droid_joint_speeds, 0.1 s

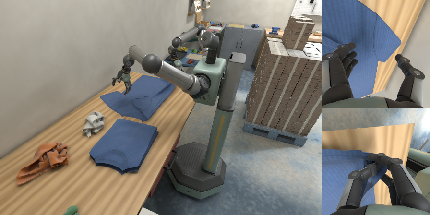R joints 143 44 -128 129 -76 49 -15, 329 -236 955, -36 -1 -93, -93 2 36, 0, tips 0 4 138, 23 -8 140, 0 18 149, -23 -8 140. L joints 134 40 -124 100 -69 13 -28, 626 258 994, 37 0 -93, 93 8 37, 95, tips 0 57 145, 23 -56 146, 0 -56 146, -23 -56 147. Torso joints 596. Base. Camera -97 1263 1635, 31 -77 -55, -92 -39 3

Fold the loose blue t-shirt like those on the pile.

[-0.12, -0.03, -0.02, 0.14, 0.16, 0.04, 0.21, 1.00, 0.000, 0.000, 0.000, 0.000, 0.000, 0.000, 0.000, 0.000, 0.000, 0.000, 0.000, 0.000, 0.01, 0.00, 0.00, 0.00, -0.01, 0.01, 0.00, 0.25, 0.000, 0.000, 0.000, 0.000, 0.000, 0.000, 0.000, 0.000, 0.000, 0.000, 0.000, 0.000, -0.005, 0.000, 0.000, 0.00]
